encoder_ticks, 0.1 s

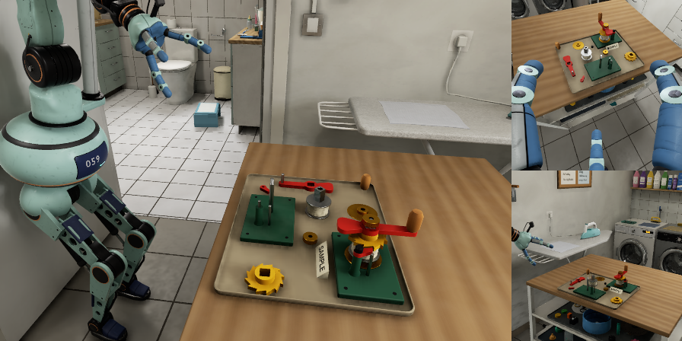R joints 12 -16 132 17 -2 105, 459 -108 304, 80 -21 -56, -48 -78 -39, 142, tips 0 -82 147, 71 41 147, -71 41 147. Torso joints 221. Base. Camera 876 -828 479, -26 84 -48, 95 31 2
2190,1872,3554,2239,2021,3239,142,0,-82,147,71,41,147,-71,41,147,221,0,0,2048

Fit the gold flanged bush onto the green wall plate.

2192,1877,3551,2208,2022,3269,142,0,-82,147,71,41,147,-71,41,147,221,10,-8,2052
